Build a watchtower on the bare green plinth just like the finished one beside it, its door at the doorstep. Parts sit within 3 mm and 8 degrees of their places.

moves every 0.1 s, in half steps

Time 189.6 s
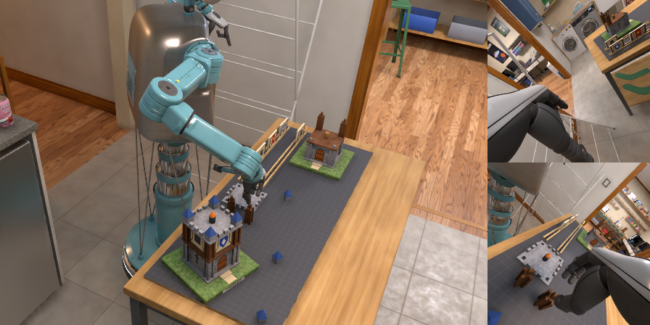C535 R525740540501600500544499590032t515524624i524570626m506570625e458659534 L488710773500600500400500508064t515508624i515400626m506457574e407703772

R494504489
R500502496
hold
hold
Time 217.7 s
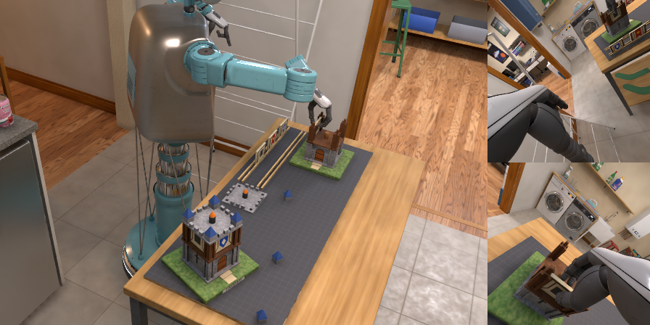C535 R586727638501600499586499449021t515529625i524565626m506565625e556663580 L488710774500600500400500508064t515508624i515400626m506457574e407703772

R498488499501496503500
R494472499501488503500e493478481
R486456496501474503500
R477454494502458501500
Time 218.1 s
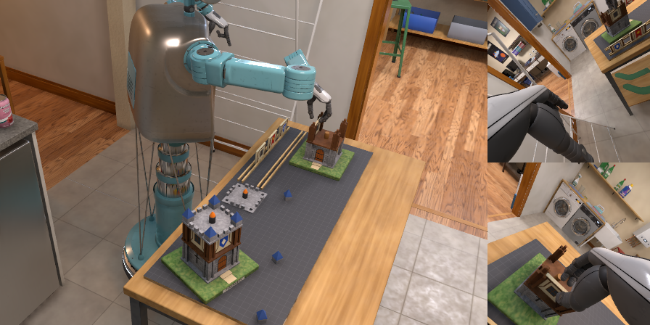C535 R584720637500600500592501462021t515529625i524565626m506565625e554660576 L488710774500600500400500508064t515508624i515400626m506457574e407703772

R470466493500446500500
R468478492500440500500
R466484493500438500500
R466492493500438500500e458502434
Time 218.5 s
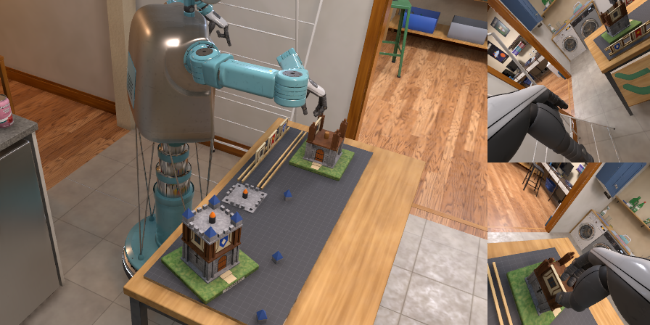C535 R577715636500600500600500504021t515529625i524565626m506565625e547658563 L488710774500600500400500508064t515508624i515400626m506457574e407703772

R466504493500436500500e455502440
R467514491500436500500
R467522491502438501500
R465526490502438501500
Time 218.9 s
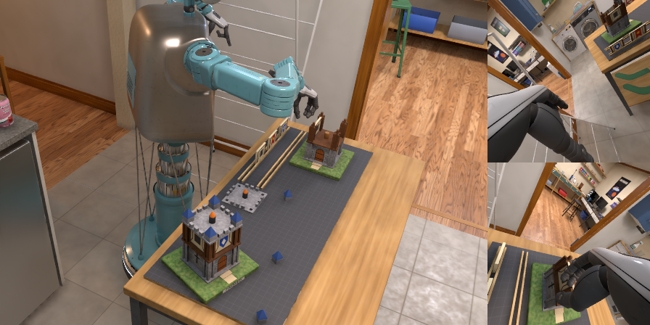C535 R570719634500600500587500549021t515529625i524565626m506565625e537660551 L488710774500600500400500508064t515508624i515400626m506457574e407703772

R466526493500438500500
R466526493500438500500
R468528494500438500500
R467528491500438500500
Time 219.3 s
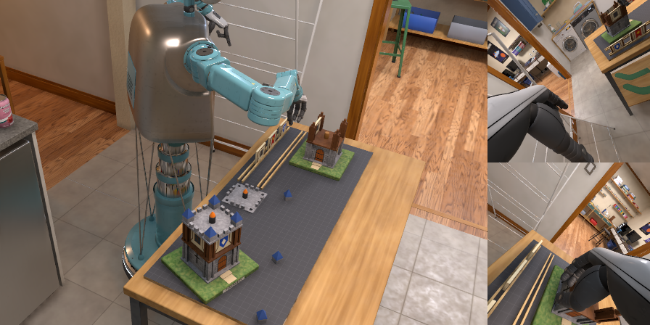C535 R563724633500600500557500582021t515529625i524565626m506565625e529664544 L488710774500600500400500508064t515508624i515400626m506457574e407703772

R467526491500436500500
R468526492500436500500
R468526494500438500500
R466528493500438500500
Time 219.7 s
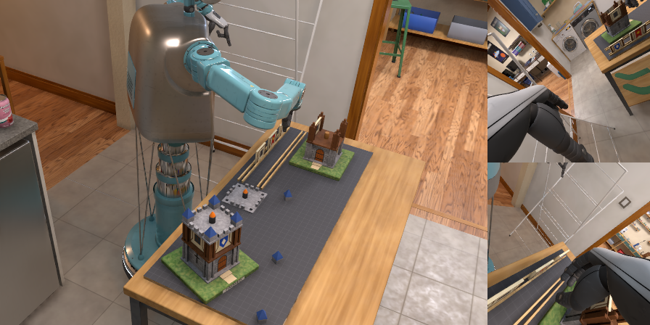C535 R556730631500600501515499599021t515529625i524565626m506565625e527665543 L488710774500600500400500508064t515508624i515400626m506457574e407703772

R466526493500436500500e516496512
R466526493500436500500e521498516
R466526493500434500500
R464528492500434500500
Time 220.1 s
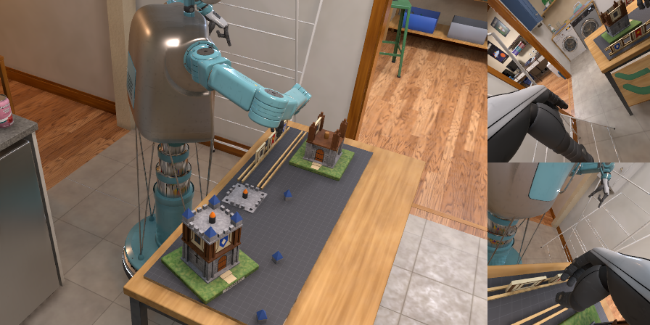C535 R548735630499600500469499595021t515529625i524565626m506565625e530666545 L488710774500600500400500508064t515508624i515400626m506457574e407703772

R467526491501436498500
R467526491501436498500
R466526493500436500500
R468526494498438499500e536504536
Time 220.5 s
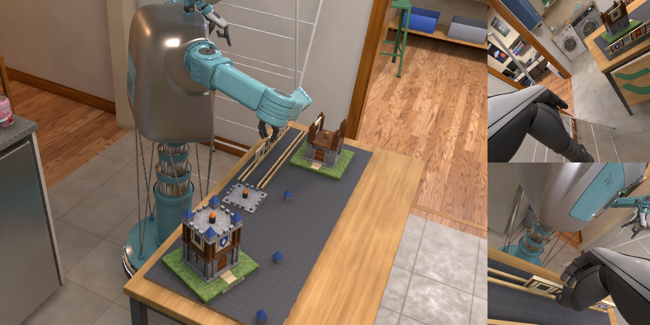C535 R541741628500600501429499571021t515529625i524565626m506565625e536668551 L488710774500600500400500508064t515508624i515400626m506457574e407703772

R468526494498440499500e534504536
R474522495500452500500e526506530
R482514496500468500500
R490506498500484500500
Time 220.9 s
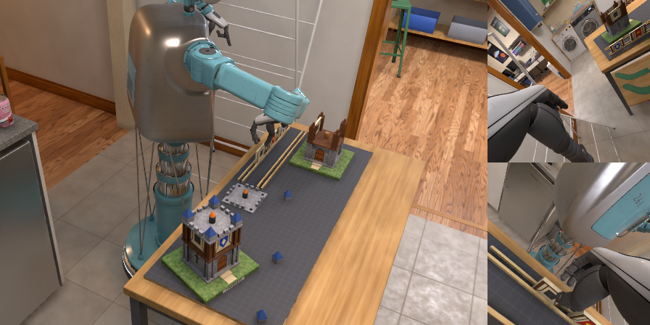C535 R536745627500600500411500546021t515529625i524565626m506565625e542669557 L488710774500600500400500508064t515508624i515400626m506457574e407703772

R496502498500494500500
hold
hold
R502514501
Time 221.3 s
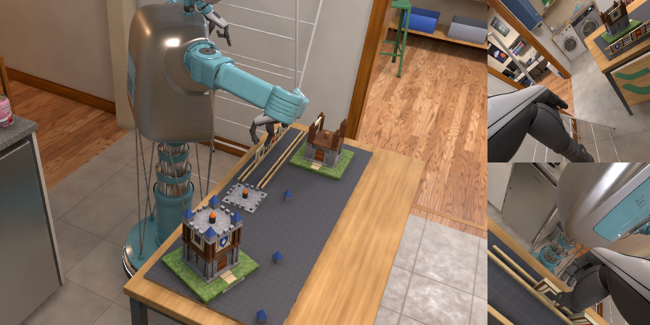C535 R536745627500600501411500545021t515529625i524565626m506565625e542669557 L488710774500600500400500508064t515508624i515400626m506457574e407703772

R503528499498500499500
R503532499
R502524501
R500514500
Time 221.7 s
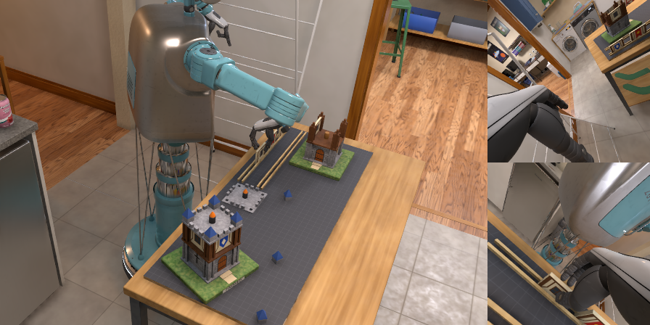C535 R536751627500600500411500545021t515529625i524565626m506565625e543671559 L488710774500600500400500508064t515508624i515400626m506457574e407703772

hold
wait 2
Rt500506500i499494500m500495500
hold
Rt500506500i500493500m500495500
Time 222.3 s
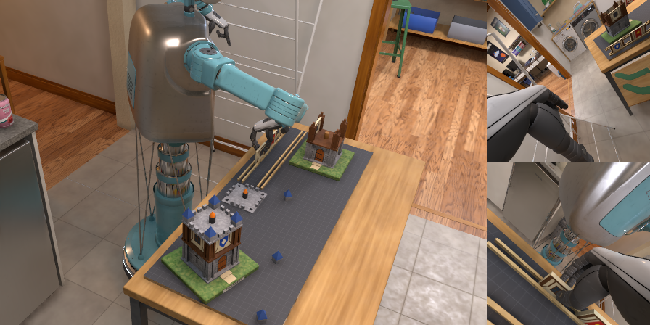C535 R536751627500600500411500545013t515533625i524560626m506561625e543672559 L488710774500600500400500508064t515508624i515400626m506457574e407703772

Rt500505500i500493500m500495500
Rt500505499i500493499m500495500
Rt500503500m500495500
Rt500500499i500499499m500495500
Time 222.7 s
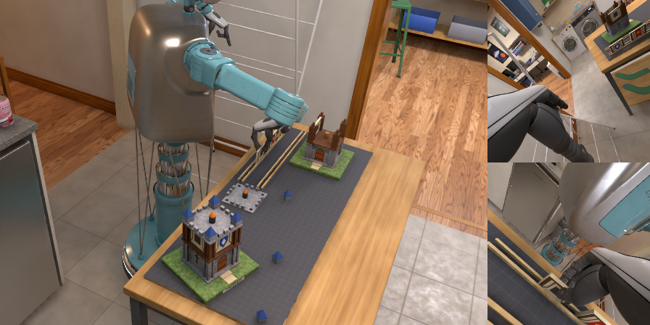C535 R536751627500600500411500545005t515535625i524555626m506556626e543671559 L488710774500600500400500508064t515508624i515400626m506457574e407703772

Rt500504498i499497499m500499499
Rt501510497i499495499m500499499
Rt501514496i499494498m500498498
R500496500i498493498m500496498
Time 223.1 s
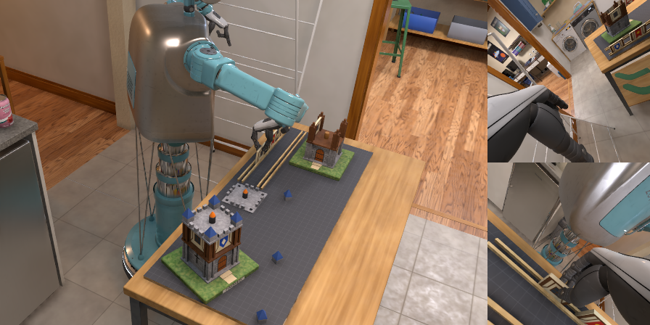C535 R536751627500600500411500545004t515536624i525555626m507556625e543672559 L488710774500600500400500508064t515508624i515400626m506457574e407703772

R500488500502500501500
R512468503502508501500t501511497
R530444507500520500500
R551424513500536500500e487466481
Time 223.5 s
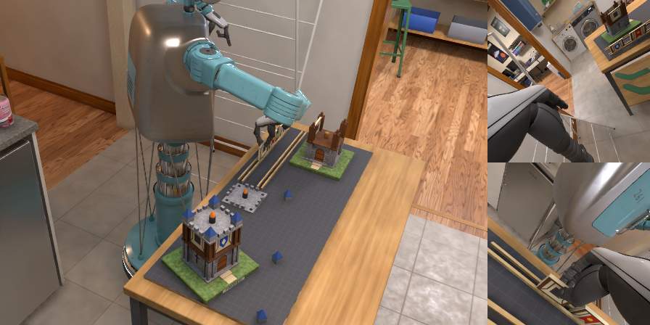C535 R539745628500600500414500551004t515537625i524555626m507556625e542669557 L488710774500600500400500508064t515508624i515400626m506457574e407703772

R575410519500552500500
R588404523500560500500
R588404523500562500500
R588408523500562500500
